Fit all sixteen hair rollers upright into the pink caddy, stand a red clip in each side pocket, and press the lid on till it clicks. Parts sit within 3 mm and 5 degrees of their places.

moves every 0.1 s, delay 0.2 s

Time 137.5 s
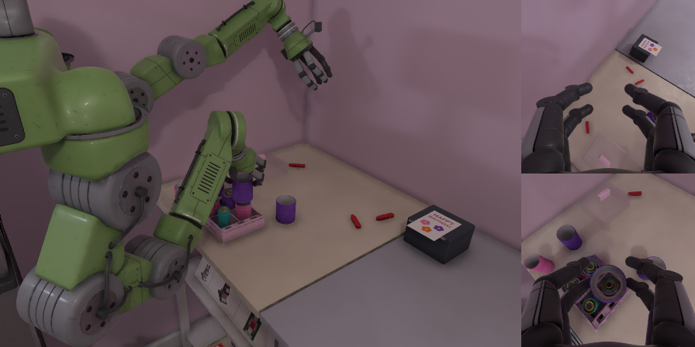C528 R487626483511577563599500483051t518466647i518533646m482534647r482466647e451620385 L542577538561576478467500406045t518531646i518469647m482469646r482531646e448554504

R500527498
R500531499r500504500
R499532499
R499527499m500496499
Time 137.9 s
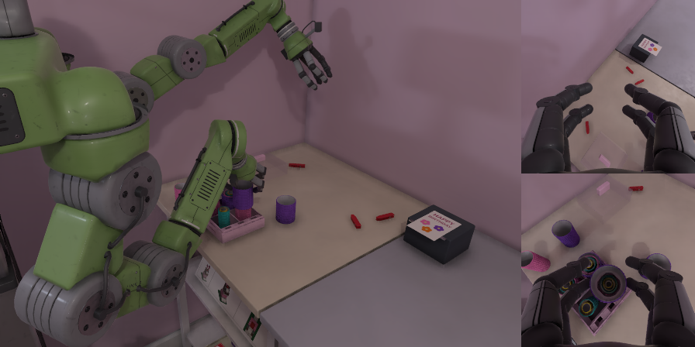C528 R487635482511577563599500483051t518466647i518533646m482534647r482466647e449624382 L542577538561576478467500406045t518531646i518469647m482469646r482531646e448554504

R499518499r500504499
R499509499
R499503499
hold
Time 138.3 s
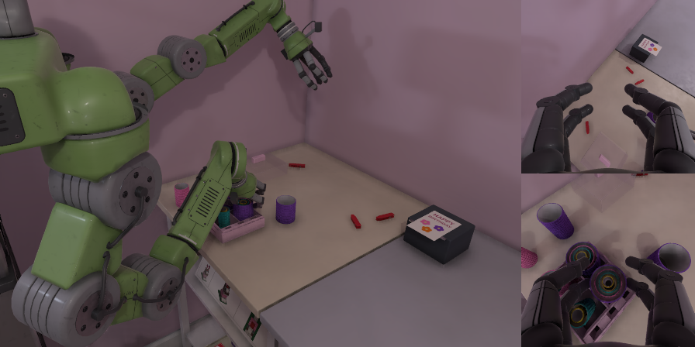C528 R487645483511577563599500483051t518466647i518533646m482533646r482466647e448627379 L542577538561576478467500406045t518531646i518469647m482469646r482531646e448554504

R500500499m500496500
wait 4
R500500499
hold
hold
Rt500495500i500506501m500503500r500498500
Rt500491500i500510501m500508500r500493500
Rm500510500r500491500
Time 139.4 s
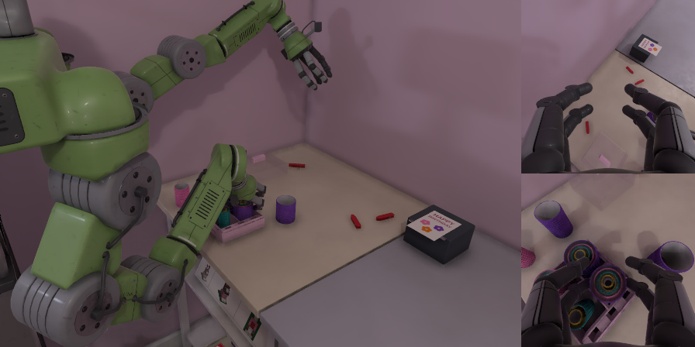C528 R487645482511577563599500483053t518465647i518534646m482533647r482466647e448627379 L541577538561576478467500406045t518531646i518469647m482469646r482531646e448554504

hold
Rm500504500
hold
R499494499 L498497499501500500500
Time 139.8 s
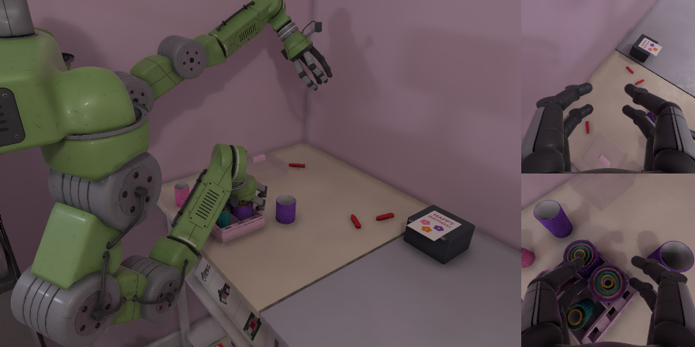C528 R487645482511577563599500483069t518458647i518542647m482543647r482457647e448627379 L542577538561576478467500406045t518531646i518469647m482469646r482531646e448554504

R499484499 L497495501502499500500
R490474503 L494490504503498500500
R476469511 L491484507504496501500
R462475519 L489477511505495501500
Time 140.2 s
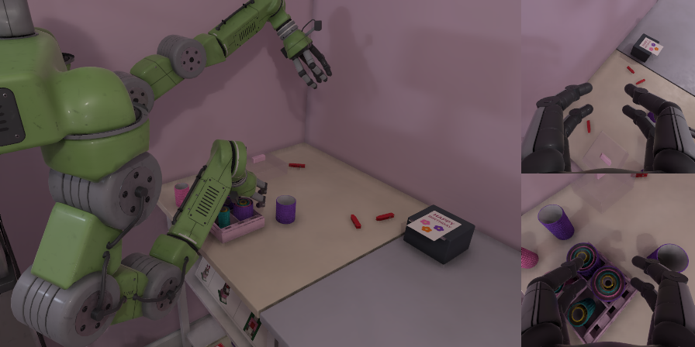C528 R486640483511577563599500483069t518458647i518543647m482543647r482457646e448625380 L541575539561577481468502405045t518531646i518469647m482469646r482531646e447553504

R453486523 L487474513507495500500
R448495525 L487473514508495500500
R448498525 L487473514508494501500
R448499525 L488474512507495501500
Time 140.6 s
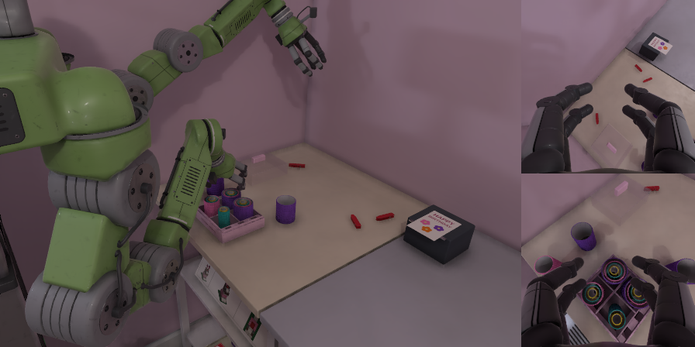C528 R468633492511577563598500483069t518458647i518543647m482543647r482457646e447622386 L536565545561579492475510404045t518531646i518469647m482469646r482531646e445549503

R448499525 L490478510506496501500
R452502523 L492484507504497500500
R461508518 L494488505503497500500
R474512512 L496493503502498500500
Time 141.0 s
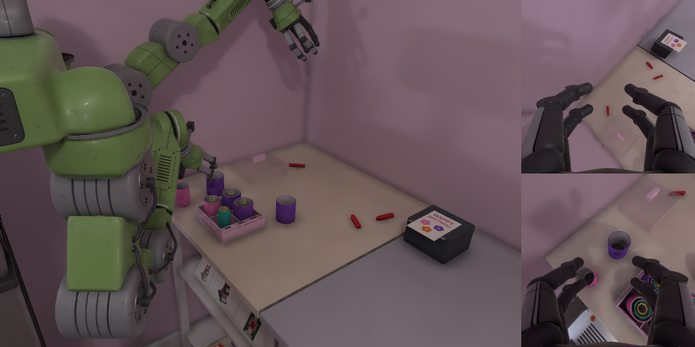C528 R448633503511577563598500483069t518458647i518543647m482543647r482457646e443620394 L533556550561579502480518404045t518531646i518469647m482469646r482531646e444543503

R488509505501500500500 L498495500502499500500
R497506500
R500502498
hold
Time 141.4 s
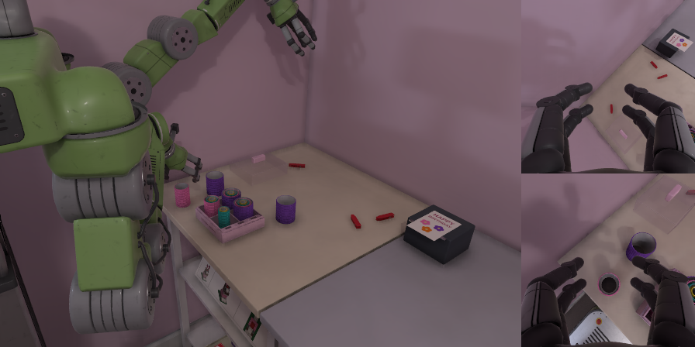C528 R441637506512577563598500482069t518458647i518543647m482543647r482457646e441620396 L532554552561579505482520404045t518531646i518469647m482469646r482531646e443542503

hold
hold
hold
hold
L499499497
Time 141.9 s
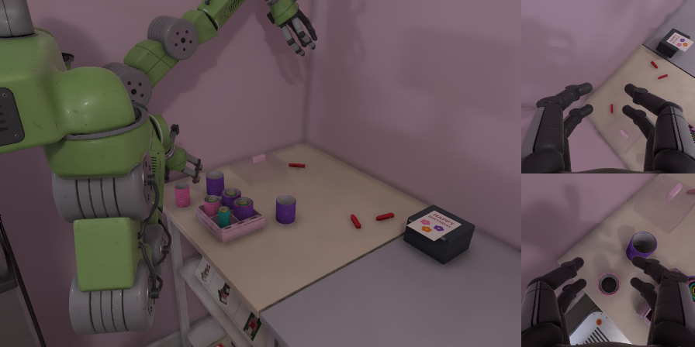C528 R441638506511576563598500483069t518458647i518543647m482543647r482457646e441621396 L532554552561579505482520404045t518531646i518469647m482469646r482531646e443542503

hold
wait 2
R500506499m500499500r500501500
R500513499t500504499i500494499m500494499r500506499
R500518499t500502500i500498500m500498500r500502500
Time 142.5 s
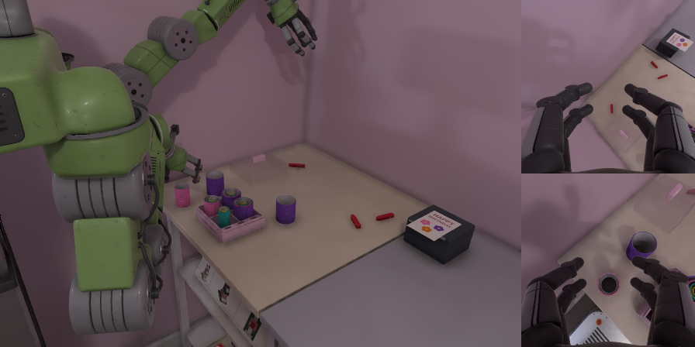C528 R441638506511576563598500483069t518458647i518543647m482543647r482457646e441621396 L532554552561579505482520404045t518531646i518469647m482469646r482531646e443542503

R500517499t500503500i500497500m500497500r500503500
R500513498t500507499i500490499m500490499r500510499
R500507498t500502500i500496500m500496500r500504500
Ri500501500m500501500r500499500e499511505
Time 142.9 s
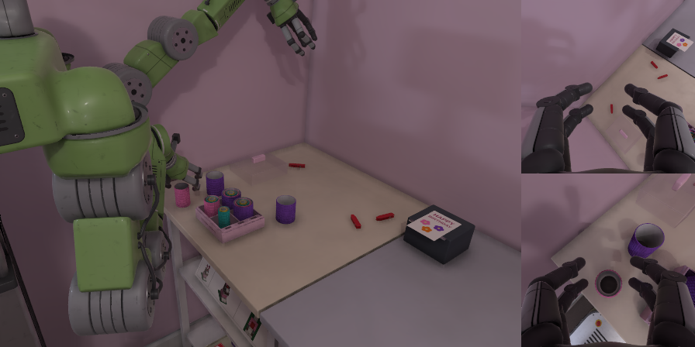C528 R441646506511576563598500483055t518464646i518535646m482535646r482465646e441623394 L532554552561579505482520404045t518531646i518469647m482469646r482531646e443542503

hold
hold
R499499499t500499500
hold
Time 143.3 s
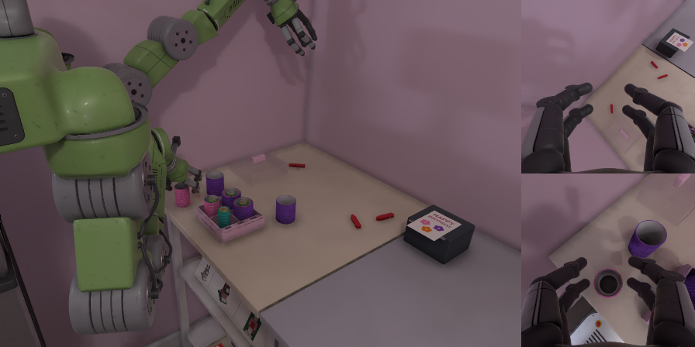C528 R441646506511576563598500483060t518462647i518538647m482538646r482462646e441625394 L532554552561579505482520404045t518531646i518469647m482469646r482531646e443542503

L499499497
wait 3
Rt500506500i500494500m500494500r500505500 Lt500506500i500494500m500494500r500506500
Rt500511500i500489500m500489500r500511500 Lt500512500i500488500m500489500r500512500
Rt500503500i500495500m500495500r500505500 Lt500513500i500487499m500487500r500513500
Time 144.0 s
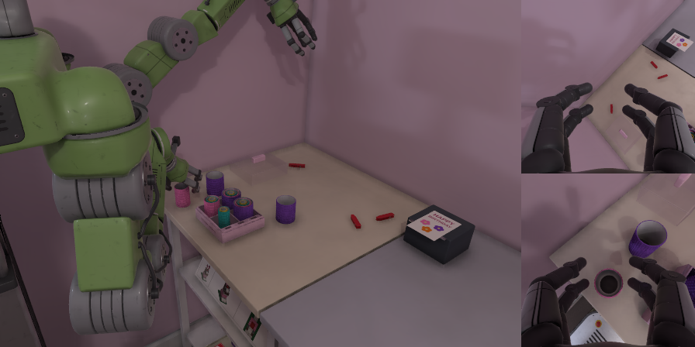C528 R441646506511576563598500483055t518465647i518536647m482536646r482464646e441625394 L532554551561579505482520404051t518534646i518467647m482466646r482533646e443542503

Rt500501500m500499500r500501500 Lt500508500i500491499m500491500
Rt500503500i500497500m500497500r500503500 Li500495500
Rt500505499i500494499m500495499r500505500 Li500498500
Rt500509498i500488497m500488498r500512498
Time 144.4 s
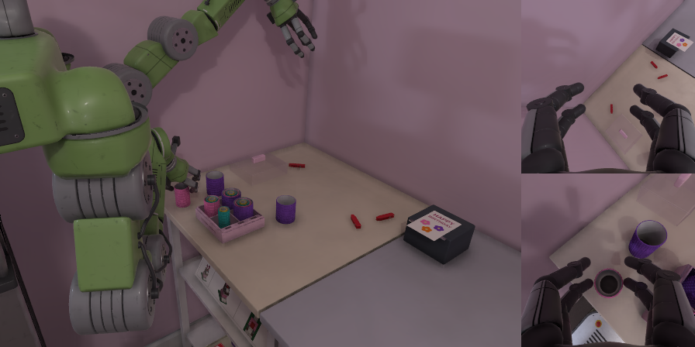C528 R441646506511576563598500483047t518469647i518531647m482531646r482468646e441625394 L531554551561579505482520404072t518544646i518456646m482456646r482544646e443542503

Rt500501500i500498500m500498500r500502500
R500496499t500502500i500497500m500496500r500504500
R500492498t500498501i500504502m500500501r500501501
R500486498i500503501
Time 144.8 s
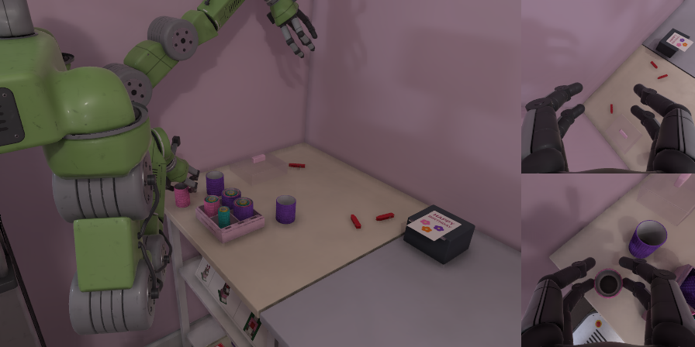C528 R441646506511576563598500483035t518474646i518525646m482528646r482472646e441625394 L531554551561579505482520404073t518544646i518455646m482456646r482544646e443542503

R501479497m500499500
R504472495t500499500
R508468491m500497499
R513470486r500502499 L497503497500497500500
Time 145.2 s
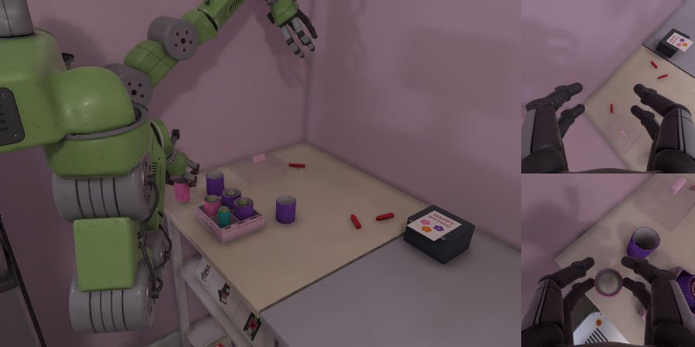C528 R441638505511576564598500483038t518473646i518527647m482529647r482472647e441622395 L531554551561579505482520404073t518544646i518455646m482456646r482544646e443542503

R517474482 L493508495499493500500
R520481479 L487516492497487500500
R521487479r500503499 L481523490496480500500
R522492478 L475530488496476499500
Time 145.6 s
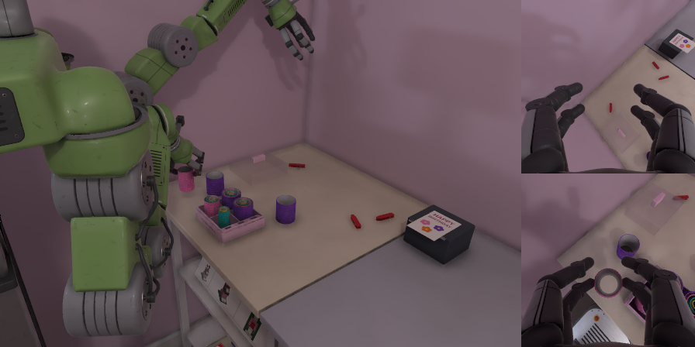C528 R448628499511576564599500483039t518473646i518527647m482528647r482471647e443619393 L529558551560579510492518402073t518544646i518455646m482456646r482544646e443550501

R523495476m500497500 L471534486496474498500
R524498474 L468537484495473498500
R525499474 L467539484495473498500
R526500474m500496499r500503500 L466540484496474498500
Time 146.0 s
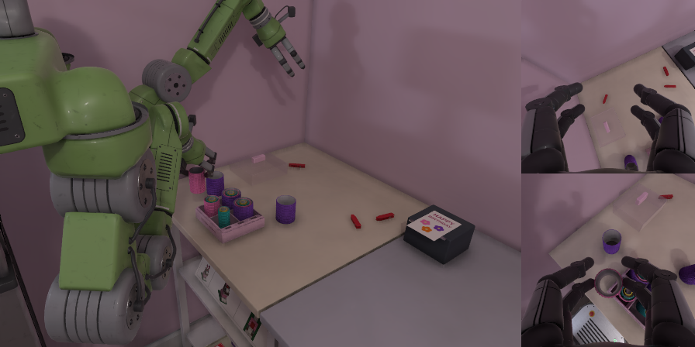C528 R459625488511576564599500483039t518473646i518527647m482528647r482472646e445620385 L516573545556578529532511406073t518544646i518455646m482456646r482544646e437572492

R526500475 L465540484497475499500
R524500476 L465540484497477499500
R521499478 L466540484497480498500
R518500482r500504499 L466541484498482498500
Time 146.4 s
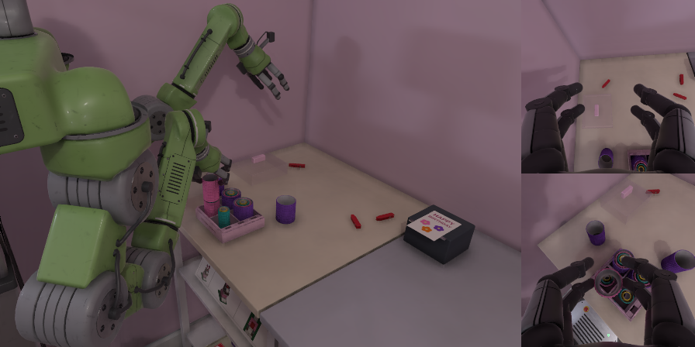C528 R469625478511576564599500483039t518473646i518527647m482528647r482472647e445621377 L501589540547577543562506422073t518544646i518455646m482456646r482544646e427591481

R512501487 L466541484498483499500
R507502492 L466541484498485499500
R504502496m500496499r500504499 L466541484499487499500
L465541484499489499500
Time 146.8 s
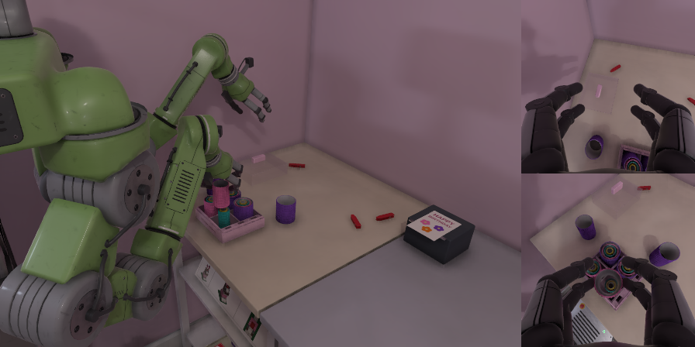C528 R474626474511576564599500483039t518473646i518527647m482528647r482472647e445621374 L489604534540577550577502436073t518544646i518455646m482456646r482544646e415605470

R500501499 L465541483499490500500
R499500499500499500500r500505499 L466541483499492500500
L467541483500494500500
L469541485500496500500
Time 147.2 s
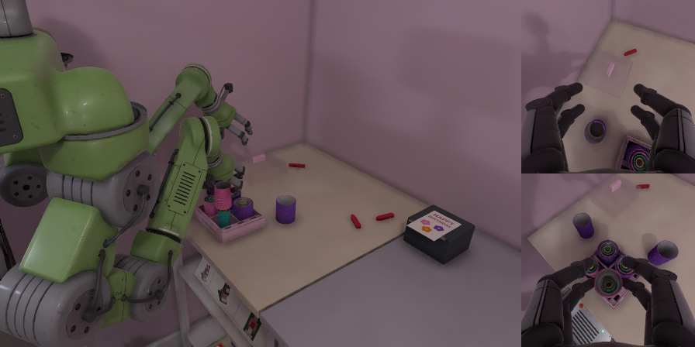C528 R474626473511576564599500483039t518473646i518527647m482528647r482472647e445621374 L475620528534576555585500447073t518544646i518455646m482456646r482544646e400617460

L476537488
L484530492
L492519496
L497510499
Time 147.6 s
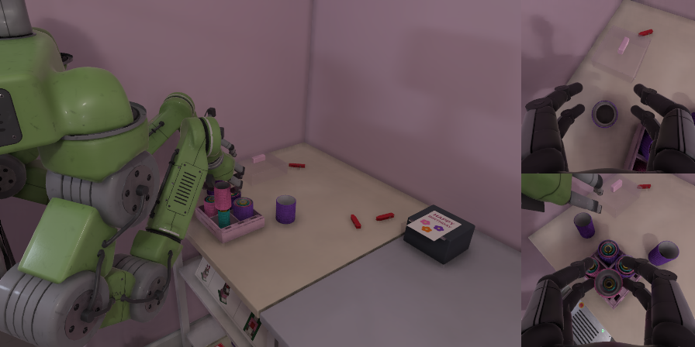C528 R474626473510576564599500484039t518473646i518527647m482528647r482472647e445621374 L465635523532576556587500450073t518544646i518455646m482456646r482544646e387624452

Rm500495499 L499503499
hold
hold
hold
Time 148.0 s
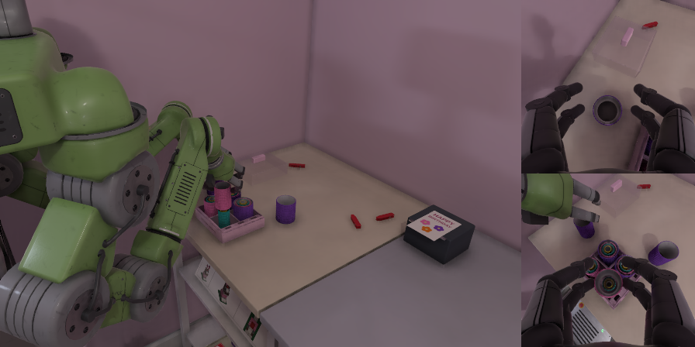C528 R474626473510576564599500484039t518473646i518527647m482528647r482472647e445621374 L464638523532576556587500450073t518544646i518455646m482456646r482544646e386625451

L500500500
hold
R500500500r500506499
hold
hold
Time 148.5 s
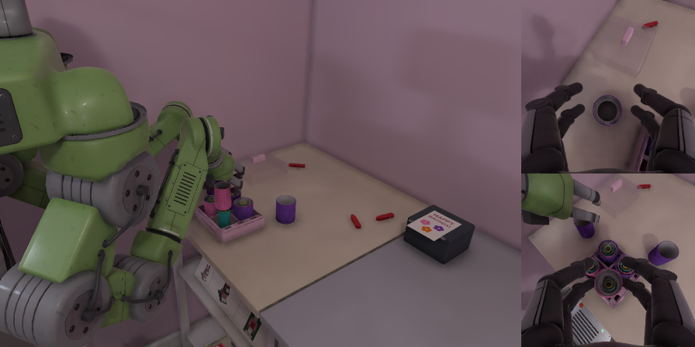C528 R474626473510576564599500484039t518473646i518527647m482528647r482472647e445621374 L464638523532577556587500450073t518544646i518455646m482456646r482544646e386625451

hold
R499509499 L499503499
R499519499 L499507500
R499528500m500494498 L499513500
R499530500 L500516500
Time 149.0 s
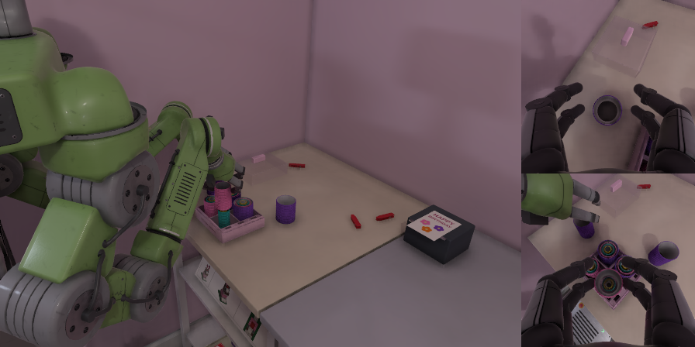C528 R474630473510577563599500484039t518473646i518527647m482528647r482472647e444623372 L464639523532577556587500450073t518544646i518455646m482456646r482544646e386625451

R499530499 L500515499
R499527499 L500510499
R500518499 L499506499
R499510499 L499503500
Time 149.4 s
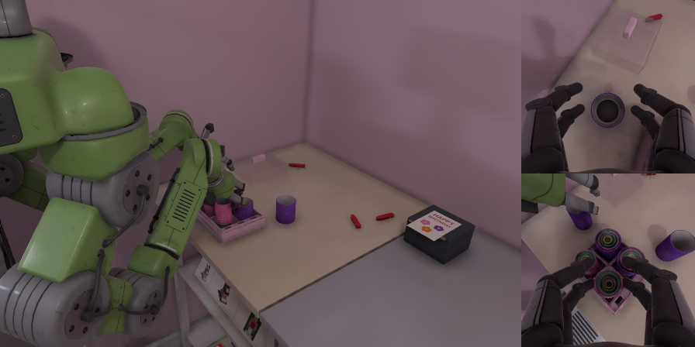C528 R474641474510577564599500484039t518473646i518527647m482528646r482472647e443627369 L464645523532577556587500450073t518544646i518455646m482456646r482544646e384627450

Rm500494499
L500500499
Re502508505 Le503508501
hold
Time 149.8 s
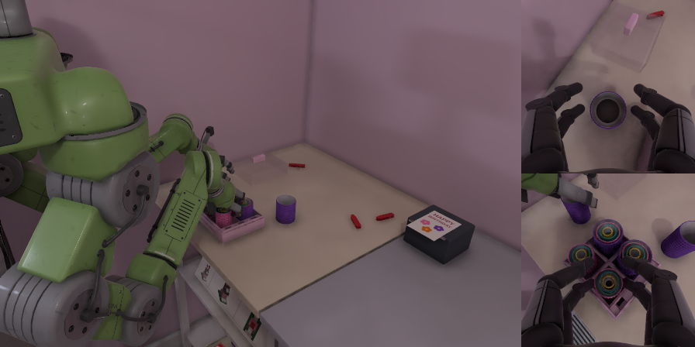C528 R474645473510576564599500484039t518473646i518527647m482528646r482472647e442628368 L464646523532577556587500450073t518544646i518455646m482456646r482544646e384627450

R500500500
hold
Rm500494500
hold
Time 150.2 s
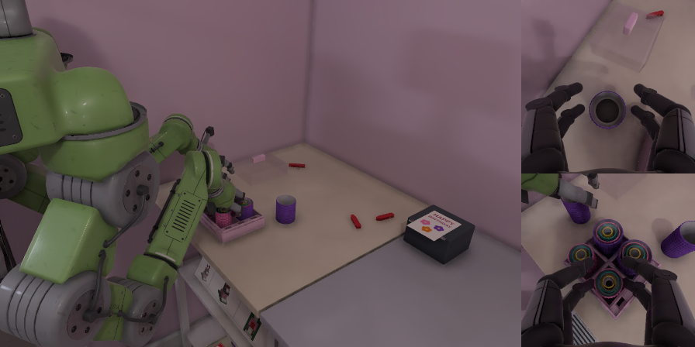C528 R474645473510576564599500484039t518473646i518527647m482528647r482472647e443629368 L464646523532577556587500450073t518544646i518455646m482456646r482544646e385629450

L499499501
hold
L500499501
Rm500494499
hold
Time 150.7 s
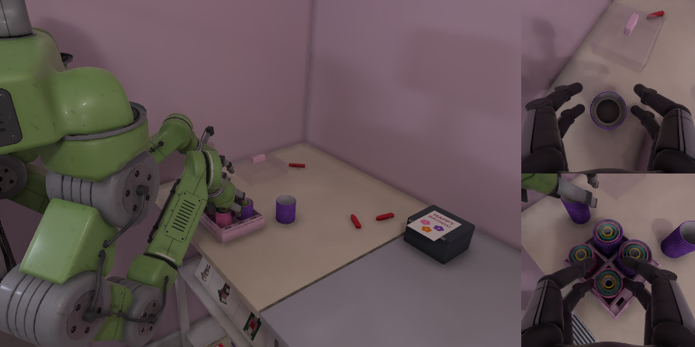C528 R474645473511576564599500484039t518473646i518527647m482528647r482472647e443629368 L464646523532577556587500450073t518544646i518455646m482456646r482544646e385629450

hold
Rt500494500i500506500m500500499r500500499 Lt500494500i500506500m500506500r500494500
Rt500489500i500511500m500507499r500493499 Lt500489500i500511500m500511500r500489500
Rt500484500i500516500m500515499r500485500 Lt500496500i500505500m500506500r500494500
Rm500516500r500483500 Lt500499500m500501500r500499500
Rm500511500r500489500 Lt500497500i500504500m500503500r500497500
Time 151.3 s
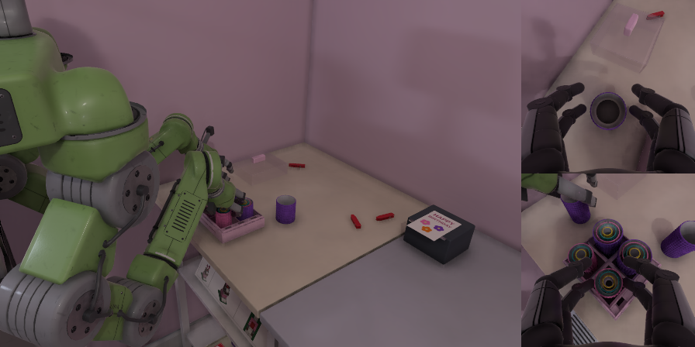C528 R474645473510577563599500484053t518465646i518534647m482531646r482469646e443629368 L464646523532577556587500450059t518537647i518462646m482462646r482538646e385629450

Rr500495500 Lt500495500i500506500m500506500r500494500
Lt500498500i500502500m500502500r500498500
Lt500498500i500502500m500503500r500497500
R500497499 Lt500499500m500501500r500499500
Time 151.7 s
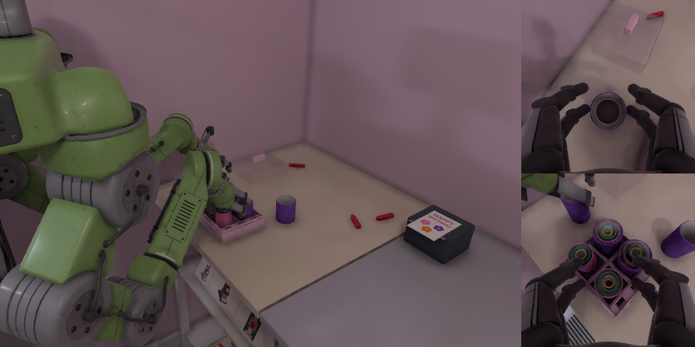C528 R474645474510576564599500484072t518456646i518544647m482544646r482456646e443629368 L464646523532577556587500450052t518534647i518466646m482465646r482535646e385629450

R500493499 Lt500499500m500502500r500498500
R502487500 L499494499
R506480502e505498514 L499484498
R514476505 L500470494500504500500m500503500r500497500
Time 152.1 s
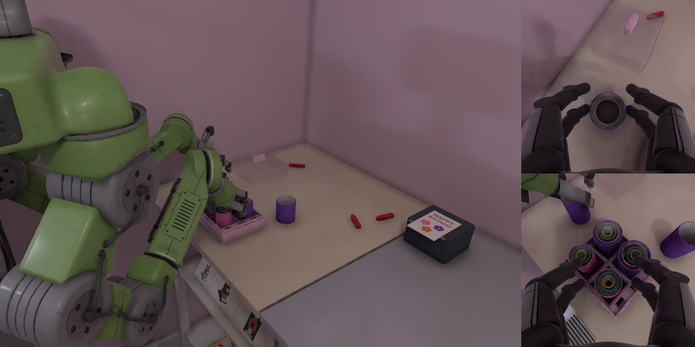C528 R475643473510576564599500484072t518456646i518544647m482544646r482455646e443628369 L464645523532577556587500450050t518533647i518467646m482465647r482535646e385629450

R523478508 L501459487500509500500e507492504
R529484510 L501458480500514500500e505494503
R532490510 L502469475500518500500m500503500e500497500
R533495510500501500500 L502481472499520500500r500497500
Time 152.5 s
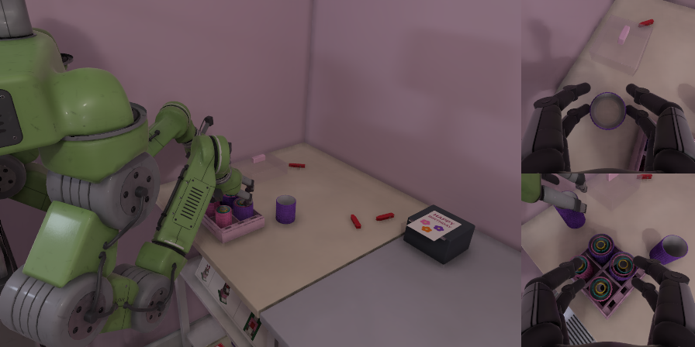C528 R483634477510577564599500484072t518456646i518544647m482544646r482455646e447626378 L465631519538576552580500441050t518533647i518467646m482465647r482534647e387626451

R533497511 L501489471499521500500m500504500
R533498511 L501495471499521500500r500496500
R534499510 L501498471500521500500
R534500510 L501500472500520500500m500504499
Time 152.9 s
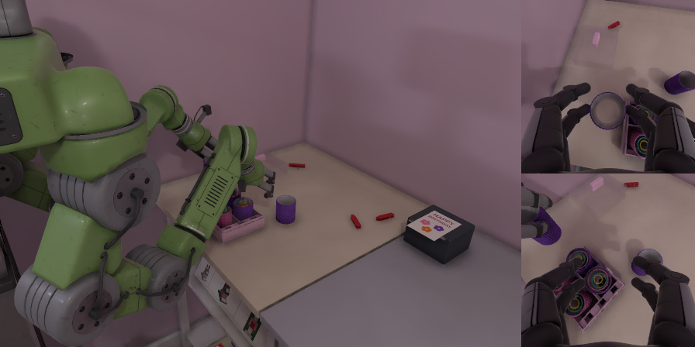C528 R495633481510577563599501483072t518456646i518544647m482544646r482455646e454623386 L465626508550576541563500423050t518533647i518467646m482466647r482534647e383625449

R533500511 L501500471499520500500
R530501510 L502500471499521500500
R526504508 L501500471499521500500m500504499
R519508505 L501500473500520500500r500495499
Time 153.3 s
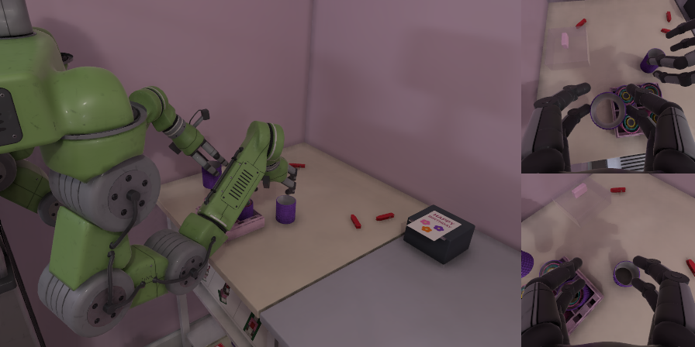C528 R509633485510577563599501483072t518456646i518544647m482544646r482455646e462620393 L467625496559576525539500408050t518533647i518467646m482466647r482534647e379625446

R511510503 L500500476500517500500
R504508501 L500501482499513500500
R500505500 L500503489499508500500m500505499
L500503495
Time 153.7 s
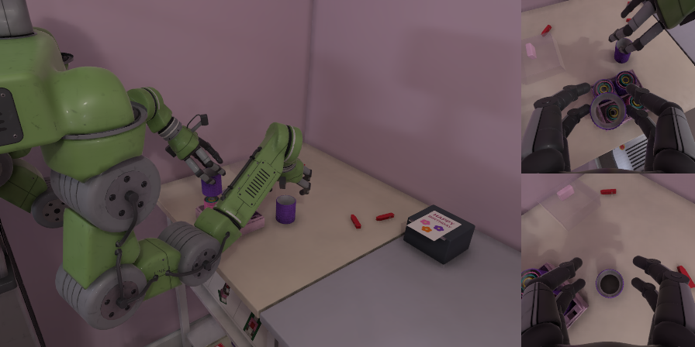C528 R517637488510577563599501483072t518456646i518544647m482544646r482455646e464621395 L467625486564576510514501401050t518533647i518467646m482466647r482534647e377624445

hold
Lr500495499
hold
hold
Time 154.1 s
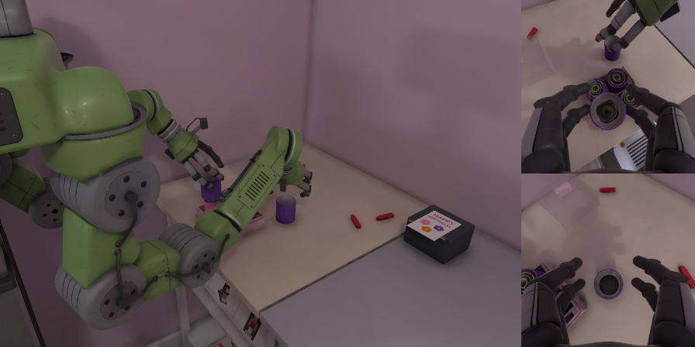C528 R517638488511577563599500483072t518456646i518544647m482544646r482455646e464621395 L467626484564577506509500400050t518533647i518467646m482466646r482534647e377624444

R499503499 L500509500m500506499
R499508499 L500519500
R500514499 L500527500
R500516500 L499531499
R499515499 L499531499m500506500
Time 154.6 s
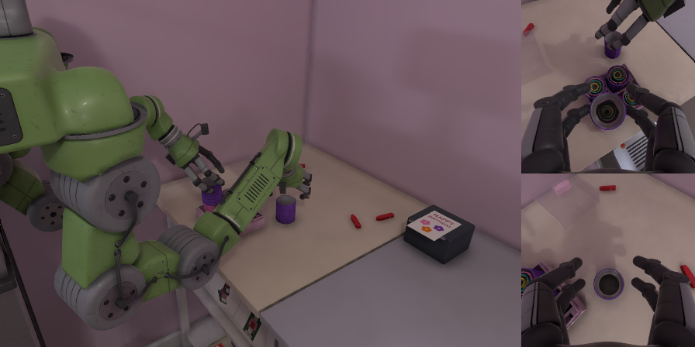C528 R517641488511577563599500483072t518456646i518544647m482544646r482455646e464622394 L468633484564577506509500400050t518533647i518467646m482466646r482534647e375627443

R499511499 L499527499r500494499
R499507499 L499517499
L499509499
R499500499 L500503499
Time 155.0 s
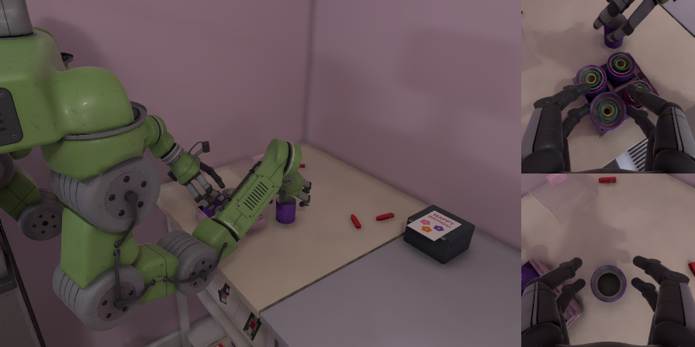C528 R517646488511577563599500483072t518456646i518544647m482544646r482455646e463624393 L467644484564577506509500400050t518533647i518467646m482466647r482534647e371630440

hold
R500500500 Lm500507499
hold
Rt500503500i500497500m500497500r500503500 Lt500503500i500497500m500504499r500497500
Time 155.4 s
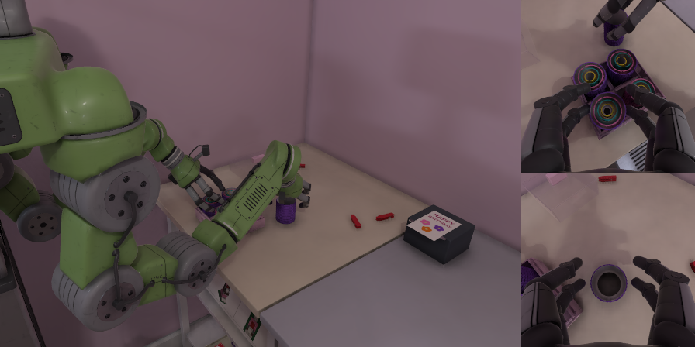C528 R516646488511577563599500483072t518456646i518544647m482544646r482455646e463624393 L468645484564576506510500400050t518533647i518467646m482466647r482533646e371631440

Rt500509500i500492500m500491500r500509500 Lt500509500i500492500m500497499r500504500
Rt500502500i500498500m500497500r500502500 Lt500510500i500491500m500494499r500507500
Rt500506499i500492499m500491499r500508499 Lt500507500i500493500m500493499r500508500
Rt500503500i500496500m500497500r500503500 Lm500494500
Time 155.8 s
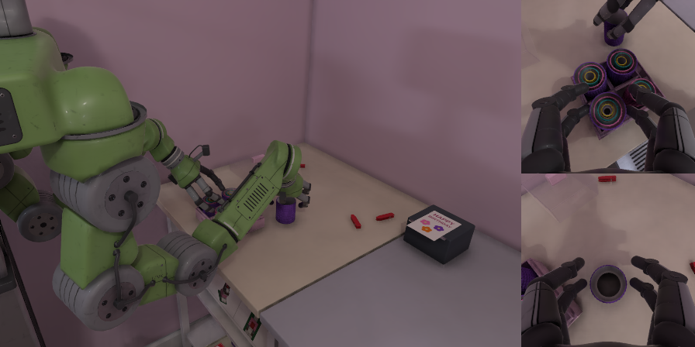C528 R517646488511577563599500483062t518461646i518539647m482539646r482460647e463624393 L468645484564577506510500400064t518540647i518461647m482464646r482537646e371631440

Rt500505500i500495500m500495500r500505500 Lm500496500r500504500
R499499499t500502500i500497500r500503500 Lm500497501
Rt500506499i500490498m500490499r500510499
Rt500501500i500498500m500499500r500502500
Rt500504500i500494499m500493499r500507499
